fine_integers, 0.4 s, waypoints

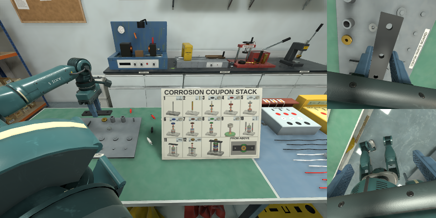R 335 -111 449, 0 0 -100, 0 -100 0, 110. L 240 632 144, 2 -3 -100, -73 -68 1, 31. Base. Head 44 34. Camera 93 61 500, 60 57 -56, 69 -72 0
33481,-11052,44932,31413,-3,-2,11000,23981,63161,14447,28597,-12462,438,3126,0,0,0,7665,5949

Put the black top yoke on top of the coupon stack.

33495,-11042,44954,31419,-4,-2,11000,27341,53904,15447,28110,-13241,517,2188,-6,-2,0,7662,5949
